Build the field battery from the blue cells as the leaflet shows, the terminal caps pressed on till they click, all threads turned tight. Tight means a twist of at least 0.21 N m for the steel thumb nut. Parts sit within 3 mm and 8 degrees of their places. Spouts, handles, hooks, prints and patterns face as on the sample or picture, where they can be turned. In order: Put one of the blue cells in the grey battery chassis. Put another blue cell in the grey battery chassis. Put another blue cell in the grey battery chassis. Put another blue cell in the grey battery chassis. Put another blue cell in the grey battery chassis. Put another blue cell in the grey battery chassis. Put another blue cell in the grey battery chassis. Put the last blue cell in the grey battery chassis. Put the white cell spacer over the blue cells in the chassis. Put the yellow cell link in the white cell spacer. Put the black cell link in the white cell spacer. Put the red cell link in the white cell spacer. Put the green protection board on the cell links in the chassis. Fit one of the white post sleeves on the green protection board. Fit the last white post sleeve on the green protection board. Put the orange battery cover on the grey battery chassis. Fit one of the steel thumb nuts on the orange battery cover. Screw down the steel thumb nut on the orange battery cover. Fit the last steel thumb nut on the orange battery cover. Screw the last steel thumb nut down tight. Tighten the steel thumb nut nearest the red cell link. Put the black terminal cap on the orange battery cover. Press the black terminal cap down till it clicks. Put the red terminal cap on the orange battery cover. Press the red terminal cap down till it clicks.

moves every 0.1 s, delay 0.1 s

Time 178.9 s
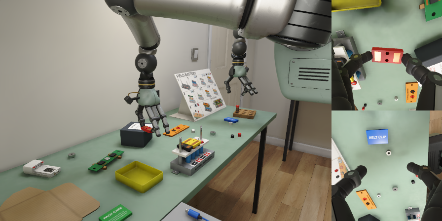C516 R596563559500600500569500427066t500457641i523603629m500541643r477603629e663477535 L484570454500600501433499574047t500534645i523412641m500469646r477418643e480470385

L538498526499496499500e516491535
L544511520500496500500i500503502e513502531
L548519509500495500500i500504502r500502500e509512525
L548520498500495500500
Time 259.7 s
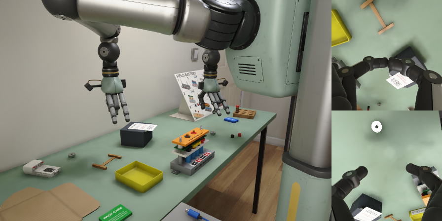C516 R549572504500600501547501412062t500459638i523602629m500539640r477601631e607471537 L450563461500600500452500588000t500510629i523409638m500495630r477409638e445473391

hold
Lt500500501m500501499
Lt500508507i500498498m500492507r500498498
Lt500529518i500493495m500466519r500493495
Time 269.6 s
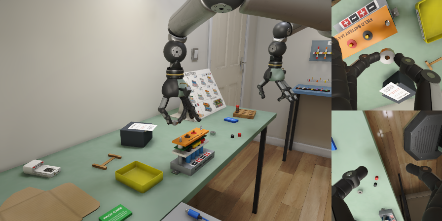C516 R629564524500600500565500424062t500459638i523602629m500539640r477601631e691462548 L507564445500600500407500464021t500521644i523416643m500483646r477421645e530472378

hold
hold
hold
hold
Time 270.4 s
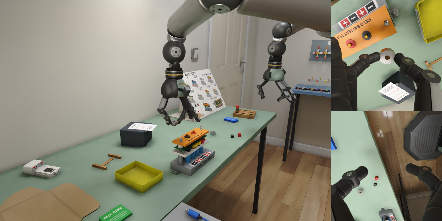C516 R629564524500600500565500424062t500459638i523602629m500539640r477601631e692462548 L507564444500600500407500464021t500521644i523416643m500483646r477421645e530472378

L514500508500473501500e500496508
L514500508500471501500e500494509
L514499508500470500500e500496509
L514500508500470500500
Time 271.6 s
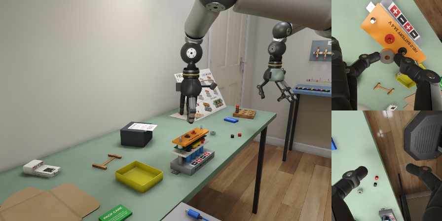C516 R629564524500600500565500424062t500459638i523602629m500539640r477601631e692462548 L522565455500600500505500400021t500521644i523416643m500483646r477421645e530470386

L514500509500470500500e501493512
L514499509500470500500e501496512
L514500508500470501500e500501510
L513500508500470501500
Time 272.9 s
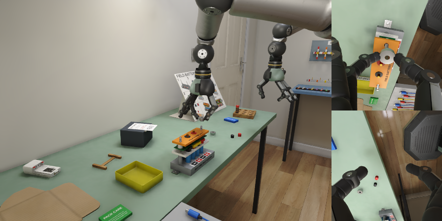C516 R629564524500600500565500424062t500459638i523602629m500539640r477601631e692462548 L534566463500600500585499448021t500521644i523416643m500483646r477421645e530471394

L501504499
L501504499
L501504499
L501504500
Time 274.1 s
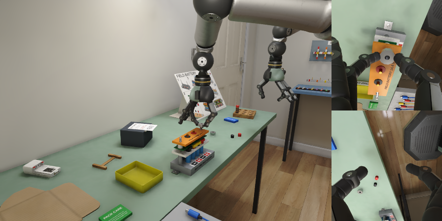C516 R629564524500600500565500424062t500459638i523602629m500539640r477601631e692462548 L534573463500600499585499448021t500521644i523416643m500483646r477421645e530474395

L501504500e500499503
L501504500
L501499500
hold
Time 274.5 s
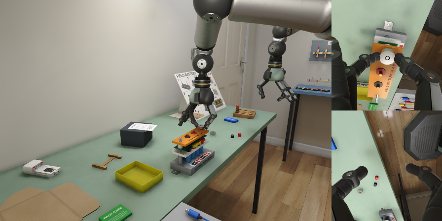C516 R629563524500600500565500424062t500459638i523602629m500539640r477601631e691462548 L534574463500600499585500448020t500521644i523416643m500483646r477421645e530474396

hold
hold
hold
hold
L502499500500522500500
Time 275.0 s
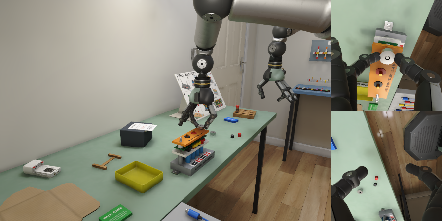C516 R629564524500600500565500424062t500459638i523602629m500539640r477601631e691462548 L534574463500600499585499448021t500521644i523416643m500483646r477421645e530474396

L502499500501544500500t500486495m500520492r500501500
L501499500501552499500m500521492
L501499500500553499500r500501500e502493507
L501499500500553500500
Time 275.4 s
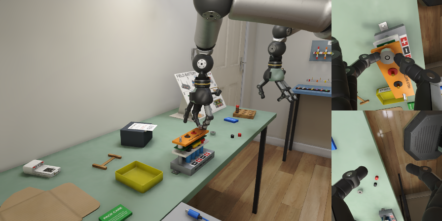C516 R629564524500600500565500424062t500459638i523602629m500539640r477601631e691462548 L534574463501600500538500408020t500521644i523416643m500483646r477422645e530473395

L501499500501552500500
L501500500500552499500e502493506
L501499500500553499500
L501499500500553500500e500500503
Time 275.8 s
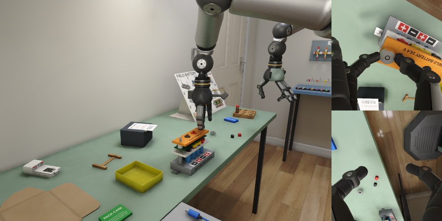C516 R629564524500600500565500424062t500459638i523602629m500539640r477601631e692462548 L534574463501600500460500408020t500521644i523416643m500483646r477422645e531470397

L501500500501553500500
L500500500501553500500
L500499500500553500500e500501503
L500499500500553500500
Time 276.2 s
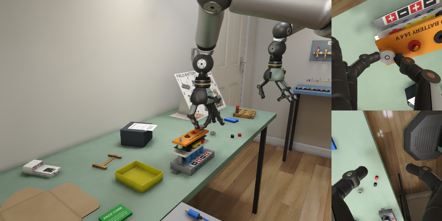C516 R629564524500600500565500424062t500459638i523602629m500539640r477601631e692462548 L534574463501600500410501456020t500521644i523416643m500483646r477422645e531469397

L500500500500552499500
L500500500500553499500e500500503
L500499501501553500500
L500499501501553500500
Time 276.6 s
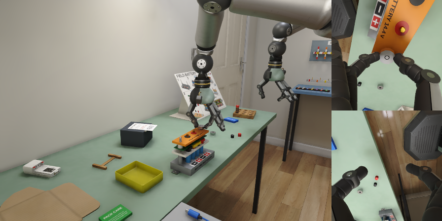C516 R629564524500600500565500424062t500459638i523602629m500539640r477601631e692462548 L534574463501600499410502544020t500520644i523416643m500482647r477422645e531469398

L500500501501553500500e500502503
L500500501501553500500e499505501
L500499501500553500500
L501500501500553500500
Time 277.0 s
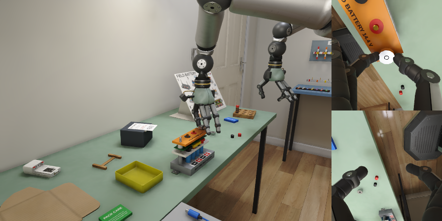C516 R629564524500600500565500424062t500459638i523602629m500539640r477601631e691462548 L534574463501600499460501592020t500520644i523416643m500482647r477422645e531469398

L501500501501553499500e500502502
L500499501501553499500
L500499500501552500500e500501501
L501499501501553500500e499505501
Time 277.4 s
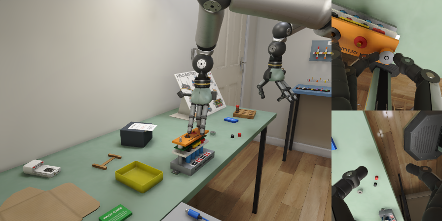C516 R629564524500600500565500424062t500459638i523602629m500539640r477601631e691462548 L534574463500600499548501588020t500520644i523416643m500482647r477422645e531468398

L501500501501553499500m500523490
L501500501501553499500
L501499501501549500500
L501499501500531500500
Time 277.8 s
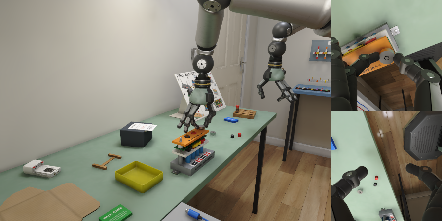C516 R629564524500600500565500424062t500459638i523602629m500539640r477601631e691462548 L534575463500600499593500536020t500520644i523416643m500482647r477422645e531468398

hold
hold
L501499501501500500500
hold
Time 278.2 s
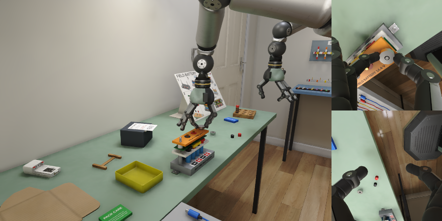C516 R629564524500600500565500424062t500459638i523602629m500539640r477601631e691462548 L534575463500600499600500509020t500520644i523416643m500482646r477422645e531467398

L501499501500500500500t500490496i500496498m500517493
L501499501500502500500t500496499i500499499m500506498
L501500501500505500500t500501500i500501500m500499500
L501499501500505500500i500501501
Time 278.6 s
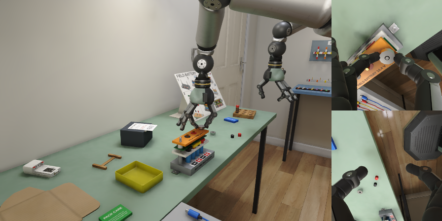C516 R629564524500600500565500424062t500459638i523602629m500539640r477601631e691462548 L534574463500600499600500506022t500521644i523415642m500482647r477422645e531467398

L501499500500504500500i500503502m500499500
L501500500500501500500t500501500
L501500500500494500500t500503500i500498499m500496500r500495498
L501499499500474500500t500506500i500491494m500494500r500489494
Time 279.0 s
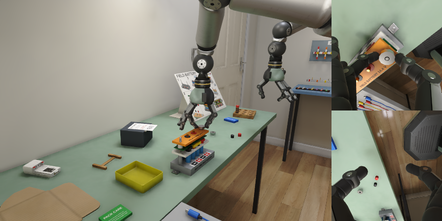C516 R629564524500600500565500424062t500459638i523602629m500539640r477601631e692462548 L534575463500600499600500503025t500523645i523417644m500480647r477422645e531467399

L501499499500456501500r500486492e499505500
L501499499500448501500t500503500i500488492m500497500r500486492
L501499499500446501500t500501500i500491493r500488492
L501499499500446501500t500499500i500487489r500490492
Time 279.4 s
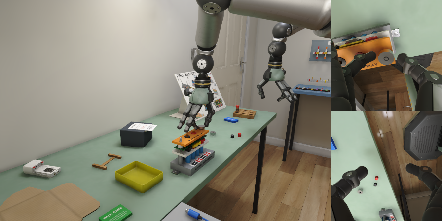C516 R629564524500600500565500424062t500459638i523602629m500539640r477601631e692462548 L534575463500600499584500555035t500527645i523411640m500475647r477409638e531469398

L501499500500447501500e499506501
L501500500500447501500i500490492r500496497
L501499500500446501500
L501499499500446501500i500493494
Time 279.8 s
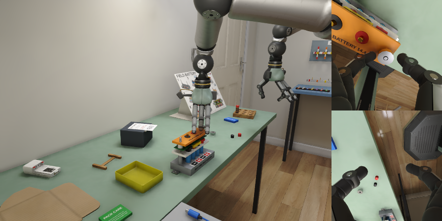C516 R629564524500600500565500424062t500459638i523602629m500539640r477601631e692462548 L534575463500600499507501600034t500527645i523401633m500475647r477403634e530473397

L501499499499447501500i500497497r500496496e499504501
L501499500499446501500r500496496
L502499500500446501500e500504503
L502500499500447501500r500498498e501498504
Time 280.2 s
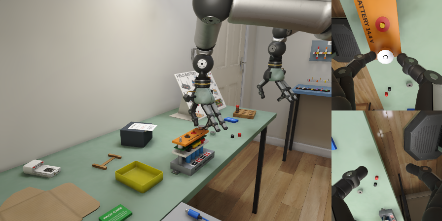C516 R629564524500600500565500424062t500459638i523602629m500539640r477601631e692462548 L534575463500600498432501573034t500527645i523398629m500475647r477401633e530475396

L501499499500447501500
L501498499500446501500
L501499499500447501500r500495496e501498505
L500500500500447501500
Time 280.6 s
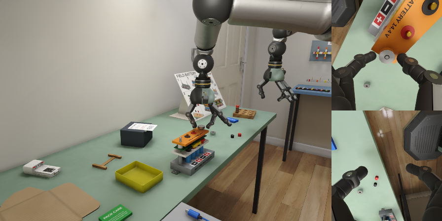C516 R629564524500600500565500424062t500459638i523602629m500539640r477601631e692462548 L534574463500600499400500500034t500527645i523397629m500475647r477403634e529476396

L501499500500446501500e500500502
L501499499500446501500
L501498500500446501500r500498498e501496504
L501500499500447501500
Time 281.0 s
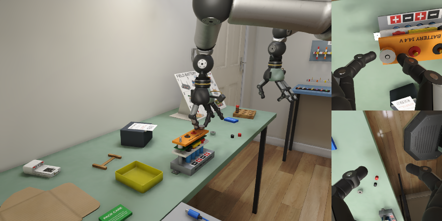C516 R629564524500600500565500424062t500459638i523602629m500539640r477601631e692462548 L534575463500600499431499427034t500527645i523397629m500475647r477399630e529476396

L501499499500447501500
L501499499500447500500r500497498e499505499
L501499500500447501500e501495504
L501499500500446501500r500498498
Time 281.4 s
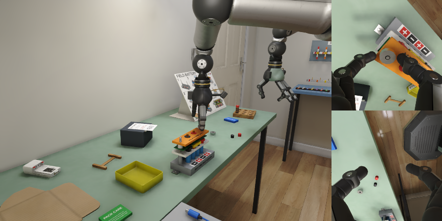C516 R629564524500600500565500424062t500459638i523602629m500539640r477601631e692462548 L534574463501600499505499400034t500527645i523397629m500475647r477399630e529476396

L502499500500446501500e499504499
L501499499500447501500
L501499499500451501500
L501500499500469500500
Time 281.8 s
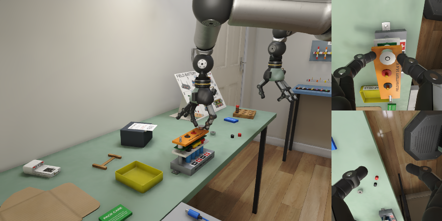C516 R629564524500600500565500424062t500459638i523602629m500539640r477601631e692462548 L534575463500600499576499435034t500527645i523397629m500475647r477397629e529477395

L501499499500489500500
hold
L501499500
Lt500499500m500502500
L501500499500501500500t500496500m500505500
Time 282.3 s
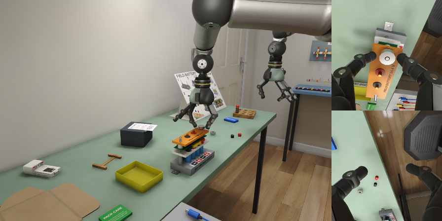C516 R629564524500600500565500424062t500459638i523602629m500539640r477601631e692462548 L534575463500600499587499450034t500527645i523397629m500475647r477397629e529478395

L501500498500502500500
L501500498500503500500t500496500m500505500
L501499499500508500500t500496501m500506500e500496501
L501499499500525500500t500496501
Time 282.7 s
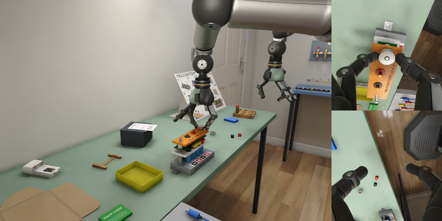C516 R629564524500600500565500424062t500459638i523602629m500539640r477601631e692462548 L534575463500600499585499447026t500523645i523397629m500480647r477397629e529479395

L502499499500543500500t500498500m500501500
L502499499501551499500t500495498i500502502m500509497r500502502e501493502
L501499500501553499500t500490496i500506505m500518493r500506505
L501499500500553500500t500486494m500525489
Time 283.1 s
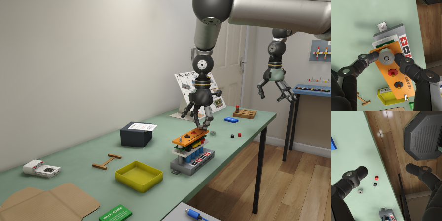C516 R629564524500600500565500424062t500459638i523602629m500539640r477601631e692462548 L534575462501600500536500407023t500521645i523398630m500480647r477398629e529476395

L501499499500553500500i500506505r500506505e501494504
L501499499500553499500t500485495i500506505m500524490r500506505
L501499499500553499500i500506505r500506505e502491506
L501499499500553499500t500486495i500507505r500507505
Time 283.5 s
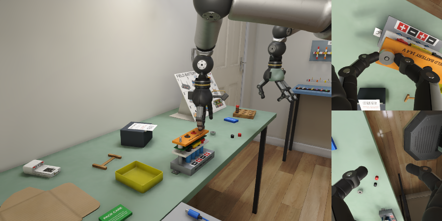C516 R629564524500600500565500424062t500459638i523602629m500539640r477601631e692462548 L534575463501600499467500406021t500520644i523404635m500482647r477404635e530473396

L501498499500553500500i500507504
L501499499501553499500
L501499499501552499500i500505503r500504502e502492505
L501498499500552500500i500507504r500504503e501498505
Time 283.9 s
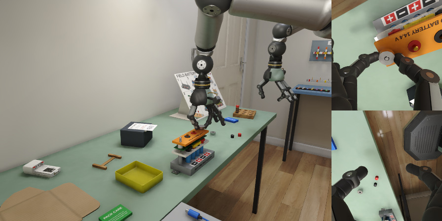C516 R629564524500600500565500424062t500459638i523602629m500539640r477601631e692462548 L534575463501600499409501459020t500520645i523413640m500482647r477411640e530470397

L501499499500553500500r500505503
L501499499500553499500
L501499499501553499500r500500499e500502502
L501499499501553499500i500502501r500500499
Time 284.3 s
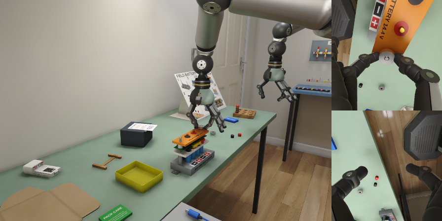C516 R629564524500600500565500424062t500459638i523602629m500539640r477601631e692462548 L534575463501600499412501547020t500520645i523419644m500482647r477416643e531469398

L501499499501552500500r500502501
L501499499500553500500r500505502e500500503
L501498499500554500500r500506503
L501499499500553499500
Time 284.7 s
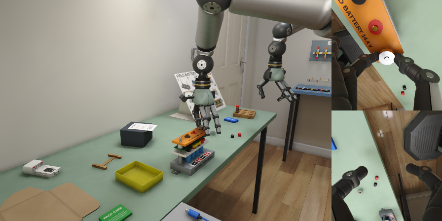C516 R629564524500600500565500424062t500459638i523602629m500539640r477601631e692462548 L534575463500600499472501596020t500520645i523420645m500482647r477419644e531469397

L501499499500552499500e500501503
L501498499501553499500e499505500
L501499499501553499500
L501499499501553500500e500501502
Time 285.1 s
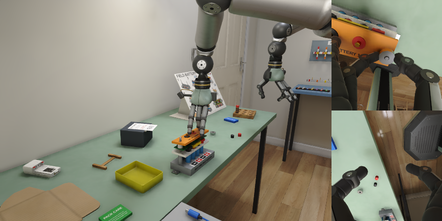C516 R629564524500600500565500424062t500459638i523602629m500539640r477601631e692462548 L534575463501600499550500587020t500520645i523421645m500482647r477422645e531469397

L501498499500552500500e500502503
L501499499500553500500
L501499499500549499500
L501498499500531499500
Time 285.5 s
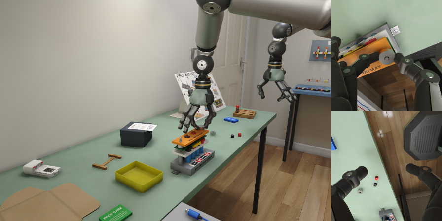C516 R629564524500600500565500424062t500459638i523602629m500539640r477601631e692462548 L534575463500600499597500525020t500520645i523421645m500482647r477422645e531469398

hold
L501499499501502500500
hold
hold
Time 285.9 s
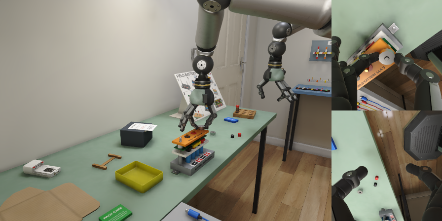C516 R629564524500600500565500424062t500459638i523602629m500539640r477601631e692462548 L534575463500600499600500507020t500520645i523421645m500482647r477422645e531468398

L501499500500502500500t500489496m500518493
L501499500500505500500t500496499m500506498
L501498499500506500500t500501500m500499500
L501498499500505500500
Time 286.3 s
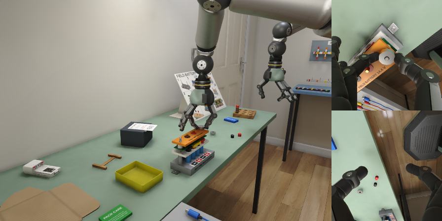C516 R629564524500600500565500424062t500459638i523602629m500539640r477601631e692462548 L534575463500600499600500502022t500521645i523421645m500481647r477422645e531468398

L501499499500501500500t500501500
L501499500500494500500m500500499
L501499500500476501500t500503500m500498500
L501499499499457501500t500506500i500492496m500494500r500492496
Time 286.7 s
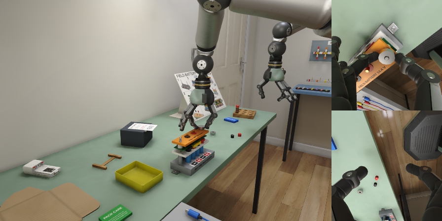C516 R629564524500600500565500424062t500459638i523602629m500539640r477601631e692462548 L534575463500600499600500508025t500522645i523421645m500479647r477422645e531468398

L501499499499449501500i500487492r500486492
L501500500500449501500t500503500i500483489m500496500r500481488e499506501
L501499500500448501500i500485489m500499500
L501499499500448500500i500488491r500489492
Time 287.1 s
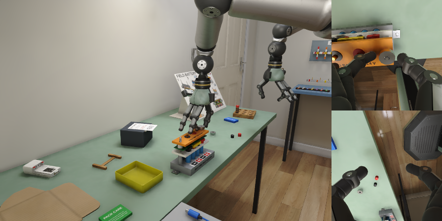C516 R629564524500600500565500424062t500459638i523602629m500539640r477601631e692462548 L534575463500600499567501574035t500527645i523408637m500474647r477407637e530471397

L501499499500449500500r500493494
L501499500500449501500
L501499500499448501500i500498498e499505501
L501500499499448500500r500498499
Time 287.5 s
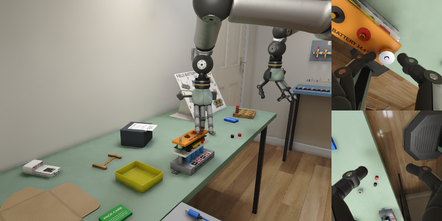C516 R629564524500600500565500424062t500459638i523602629m500539640r477601631e692462548 L534575463501600499505501600035t500527645i523399630m500474647r477399630e530475395

L501499500500448501500
L501499499499449501500e500504503
L501499499499449501500e501495505
L501499500500449501500
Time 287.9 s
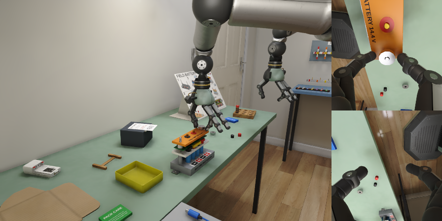C516 R629564524500600500565500424062t500459638i523602629m500539640r477601631e692462548 L534575462501600499426502567035t500527645i523398629m500474647r477397629e529477395

L502499500500448501500
L501499499500448500500e500503501
L500499499500448500500e501493502
L501499500499448501500
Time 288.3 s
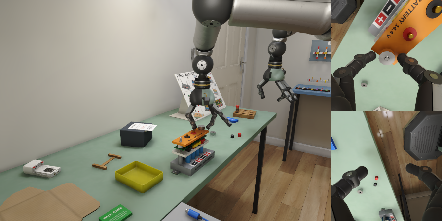C516 R629564524500600500565500424062t500459638i523602629m500539640r477601631e692462548 L534575463501600500400501495035t500527645i523398629m500474647r477397629e529477395

L502499500499449501500
L501499499500449501500e500505502
L501499499500448500500e501495503
L501499500500451500500
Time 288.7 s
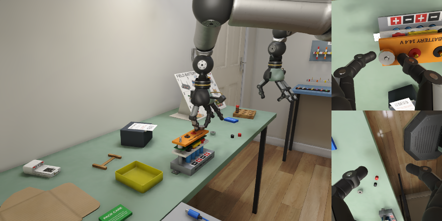C516 R629564524500600500565500424062t500459638i523602629m500539640r477601631e692462548 L534575463501600500433500425035t500527645i523398629m500474647r477397629e529477395

L501499499500471501500
L501499499500490500500
hold
hold
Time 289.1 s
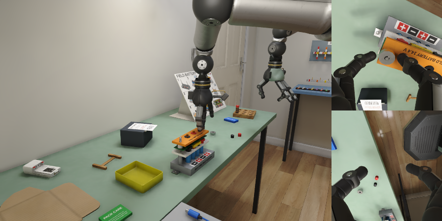C516 R629564524500600500565500424062t500459638i523602629m500539640r477601631e692462548 L534575463501600500465500406035t500527645i523398629m500474647r477397629e529477394

hold
hold
L501500498
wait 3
L501499500500501501500t500496500m500505500
